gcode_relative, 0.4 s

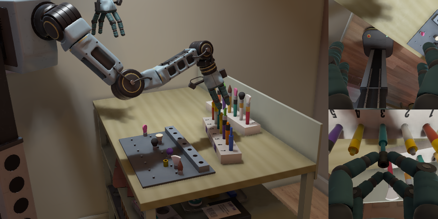R 517 -539 137, 25 -26 -93, 72 69 0, 10, tips 18 -13 130, 19 13 130, -19 6 131, -19 -6 131. L 406 -70 389, 0 0 -100, 0 -100 0, 112, tips 19 66 131, 19 -66 131, -19 -66 131, -19 66 131. Base. Camera -635 -1209 610, 72 60 -35, 62 -78 -5

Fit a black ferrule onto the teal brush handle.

T1 G91 G1 X0.5 Y0.0 Z0.2 A0.0 B0.0 C0.0 S14.5
T1 M100 (thumb) 0.0 -5.3 0.8
T1 M100 (index) -1.0 6.7 1.2
T1 M100 (middle) 0.0 9.1 2.2
T1 M100 (ring) 0.0 -9.0 2.4
